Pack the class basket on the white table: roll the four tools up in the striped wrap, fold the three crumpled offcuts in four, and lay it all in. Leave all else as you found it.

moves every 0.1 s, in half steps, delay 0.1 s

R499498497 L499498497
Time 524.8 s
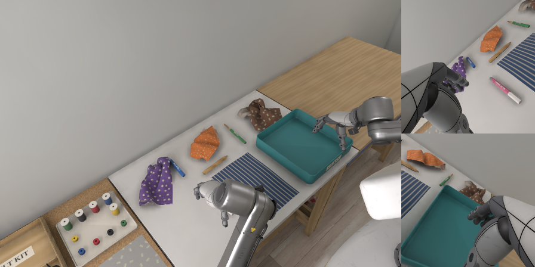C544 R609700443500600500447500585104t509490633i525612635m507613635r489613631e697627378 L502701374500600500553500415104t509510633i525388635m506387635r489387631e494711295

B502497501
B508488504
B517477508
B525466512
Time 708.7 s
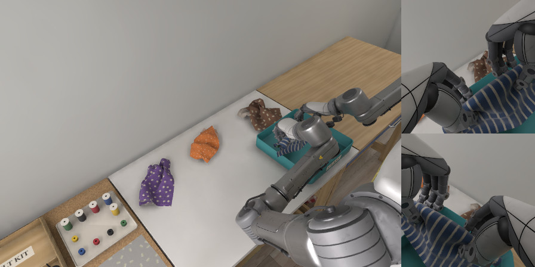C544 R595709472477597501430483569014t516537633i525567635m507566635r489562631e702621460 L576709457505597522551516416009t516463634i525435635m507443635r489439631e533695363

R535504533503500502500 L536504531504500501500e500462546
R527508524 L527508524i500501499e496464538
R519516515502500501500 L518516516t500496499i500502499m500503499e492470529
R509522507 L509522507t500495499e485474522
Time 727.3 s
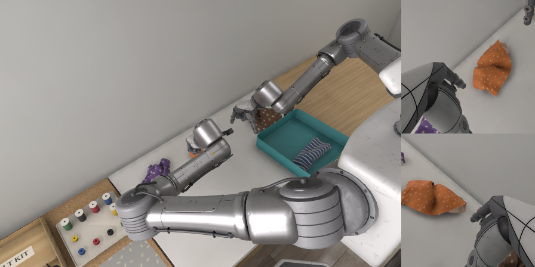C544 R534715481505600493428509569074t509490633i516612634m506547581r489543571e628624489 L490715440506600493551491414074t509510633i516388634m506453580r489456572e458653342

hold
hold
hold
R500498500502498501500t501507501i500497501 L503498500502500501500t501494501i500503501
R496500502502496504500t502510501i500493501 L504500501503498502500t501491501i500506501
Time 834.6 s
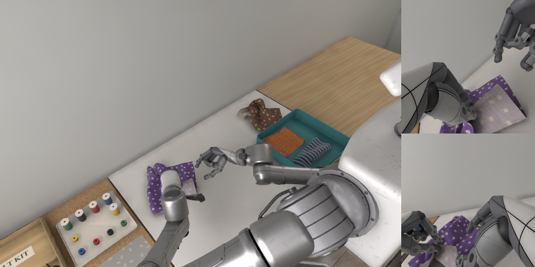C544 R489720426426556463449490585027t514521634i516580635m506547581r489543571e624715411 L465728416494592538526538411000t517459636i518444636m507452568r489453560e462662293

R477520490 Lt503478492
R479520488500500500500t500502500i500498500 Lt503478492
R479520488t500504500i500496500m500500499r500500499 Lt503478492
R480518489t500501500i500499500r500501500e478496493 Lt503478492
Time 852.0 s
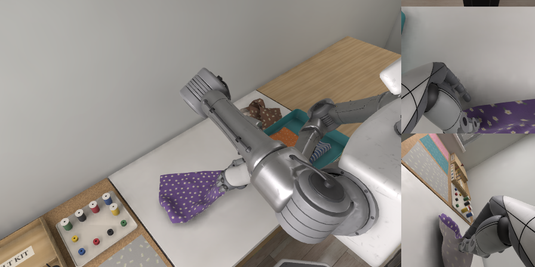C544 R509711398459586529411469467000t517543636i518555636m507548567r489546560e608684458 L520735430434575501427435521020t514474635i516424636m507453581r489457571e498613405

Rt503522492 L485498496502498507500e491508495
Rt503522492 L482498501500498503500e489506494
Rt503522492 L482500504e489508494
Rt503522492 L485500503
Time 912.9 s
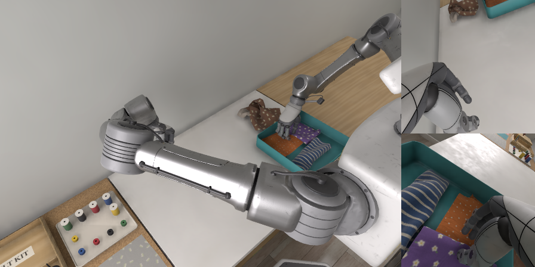C544 R588735486517599503422515439026t515529634i525572635m506572635r489572631e655620488 L456704436490594466451466420014t515471634i516428636m507453580r489456571e456612357

R486496486496500505500
R486494486496500505500
R486486486496500505500
R484478488
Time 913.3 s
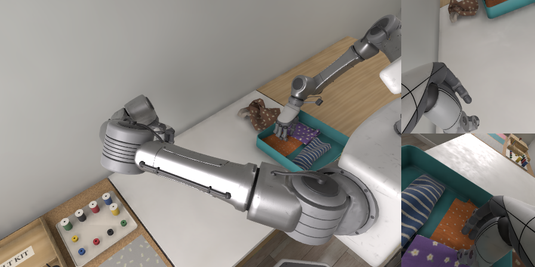C544 R585734483514599500422511438026t515529634i525572635m506572635r489572631e655621488 L456704436490594466451466420014t515471634i516428636m507453580r489456571e456612357

R485468490498500503500
R486460492498500503500
R485458493498504503500
R484462495499508502500
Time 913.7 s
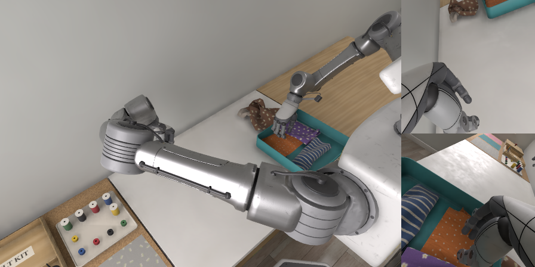C544 R582726482512599498421508439026t515529634i525572635m506572635r489572631e656617488 L456704436490594466451466420014t515471634i516428636m507453580r489456571e456612357

R480468497499514502500
R478474498498524499500
R476476501500530497500
R474478500500532497500
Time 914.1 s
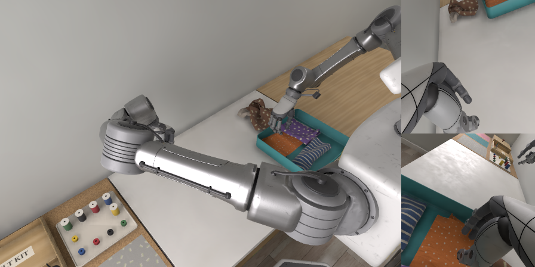C544 R577721482512599495413508452026t515529634i525572635m506572635r489572631e655612488 L456704436490594466451466420014t515471634i516428636m507453580r489456571e456612357

R474480500501534498500
R474482500501534498500
R475482503500534497500
R475480503500534497500
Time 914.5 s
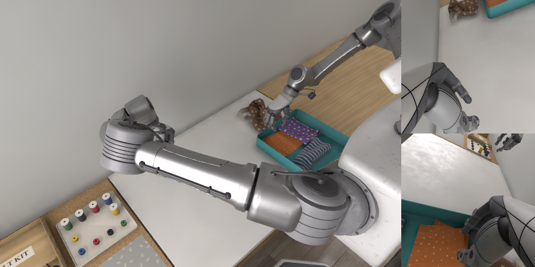C544 R571717483513599492403511478026t515529634i525572635m506572635r489572631e652607488 L456704436490594466451466420014t515471634i516428636m507453580r489456571e456612357

R475480503502534497500
R474482500502534497500
R474482500501534496500
R474480500500534497500
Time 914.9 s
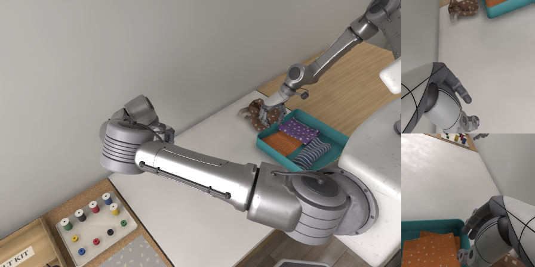C544 R566713483513599489401513500026t515529634i525572635m506572635r489572631e645599488 L456704436490594466451466420014t515471634i516428636m507453580r489456571e456612357

R475480503500534497500
R476480501501534496500
R476480501502532497500
R474480500501530498500e456470491
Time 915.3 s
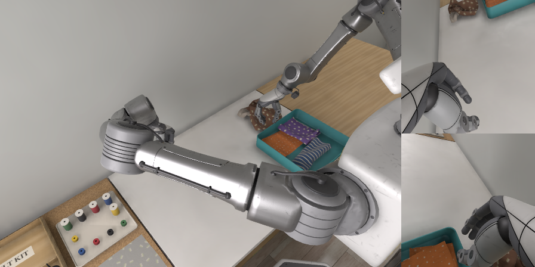C544 R559709484512598486405515528026t515529634i525572635m506572635r489572631e634589486 L456704436490594466451466420014t515471634i516428636m507453580r489456571e456612357

R476482501501532498500e469482494
R480484502501534496500e468484492
R479488504501534496500e465486493
R475490506502532497500
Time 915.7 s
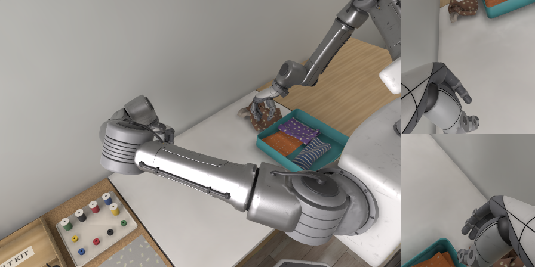C544 R554706485510598483415518550026t515529634i525572635m506572635r489572631e628585484 L456704436490594466451466420014t515471634i516428636m507453580r489456571e456612357

R468492511501534498500
R467498512500534500500e460504496
R467502512500534500500e463514499
R469502514501534498500e469518501
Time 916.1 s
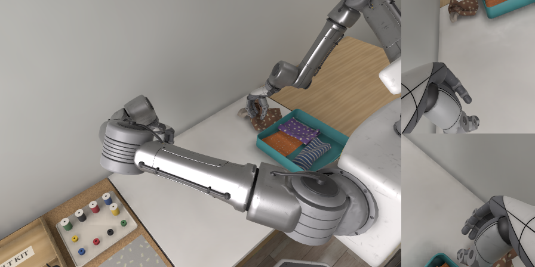C544 R548706488507598480428519567026t515529634i525572635m506572635r489572631e621584483 L456704436490594466451466420014t515471634i516428636m507453580r489456571e456612357

R468502515501534498500e469520501
R468502515500534500500e469522501
R466502514498534499500e467522500
R469502514498534499500e469526501
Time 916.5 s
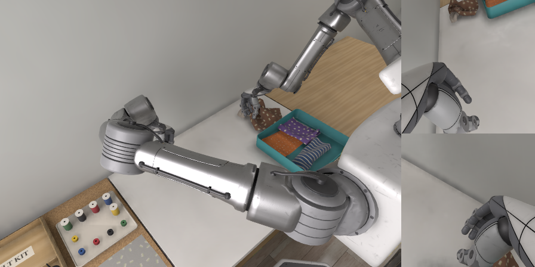C544 R541707491503598478448520583026t515529634i525572635m506572635r489572631e615588483 L456704436490594466451466420014t515471634i516428636m507453580r489456571e456612357

R470502515500532500500e473528502
R473502512500528500500e478532503
R480502509500522500500e485530503
R489500504501514498500e492524504
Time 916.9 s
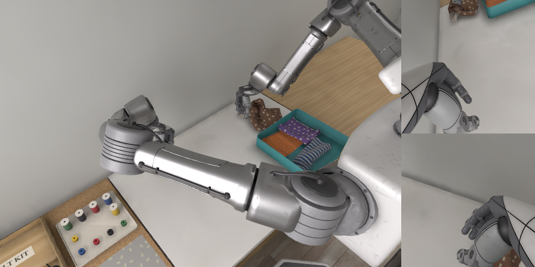C544 R534708494499597477466522592026t515529634i525572635m506572635r489572631e612593483 L456705436490594466451466420014t515471634i516428636m507453580r489456571e456612357

R496498502
R498498499502502501500
hold
hold
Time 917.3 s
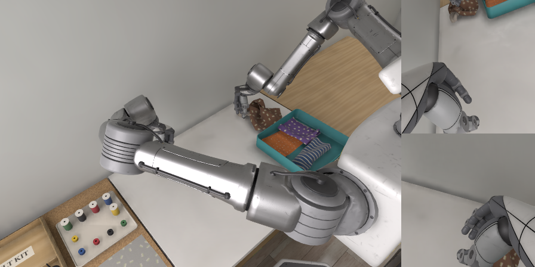C544 R533708494498597478469521593026t515529634i525572635m506572635r489572631e611595484 L456704436490594466451466420014t515471634i516428636m507453580r489456571e456612357

hold
L504500501t500502500i500498500
L511500506502502497500
L522500515507504495500
L530502524511506493500
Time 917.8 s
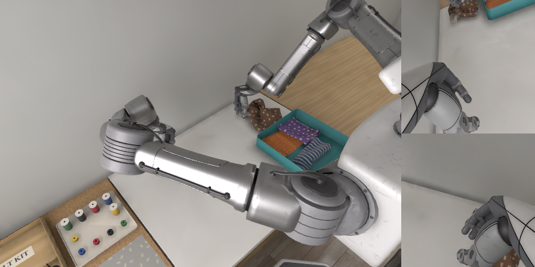C544 R533708494498597478469521593026t515529634i525572635m506572635r489572631e611595484 L458705438491595469449469420017t515472634i517427636m507453580r489456571e456613358

L538506533512506492500
L543506536513508490500
L546506539514508488500
L546508539514508488500
